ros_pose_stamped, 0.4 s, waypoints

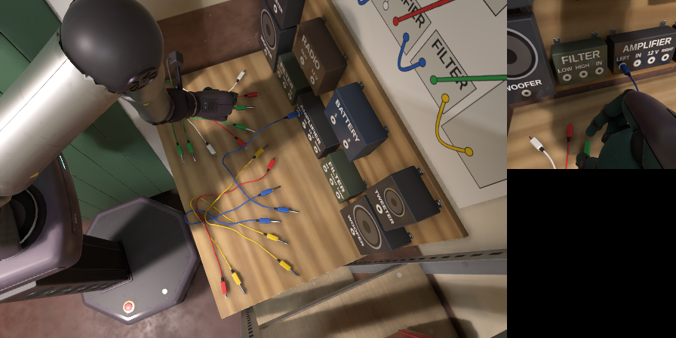R 534 211 125, 34 55 -77, 85 -53 0, 12, tips 15 28 124, 16 66 126, 6 43 74, -10 40 66, -22 39 60. Base. Camera 404 -233 892, 15 27 -95, 92 -38 4
pose: {position: {x: 0.5340, y: 0.2113, z: 0.1255}, orientation: {x: -0.821, y: -0.457, z: -0.301, w: 0.165}}
gripper: {position: 0.0117}
thumb: {thumb_x: 0.0146, thumb_y: 0.0277, thumb_z: 0.1239}
index: {index_x: 0.0156, index_y: 0.0655, index_z: 0.1256}
middle: {middle_x: 0.0065, middle_y: 0.0433, middle_z: 0.0745}
ring: {ring_x: -0.0097, ring_y: 0.0404, ring_z: 0.0661}
little: {little_x: -0.0216, little_y: 0.0392, little_z: 0.0596}
base: {forward: 0.0000, left: 0.0000, turn_left: 0.000}

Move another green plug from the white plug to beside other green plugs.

pose: {position: {x: 0.4490, y: 0.1443, z: 0.1516}, orientation: {x: -0.751, y: -0.564, z: -0.275, w: 0.207}}
gripper: {position: 0.0119}
thumb: {thumb_x: 0.0145, thumb_y: 0.0275, thumb_z: 0.1239}
index: {index_x: 0.0155, index_y: 0.0656, index_z: 0.1257}
middle: {middle_x: 0.0056, middle_y: 0.0433, middle_z: 0.0742}
ring: {ring_x: -0.0098, ring_y: 0.0404, ring_z: 0.0666}
little: {little_x: -0.0214, little_y: 0.0393, little_z: 0.0596}
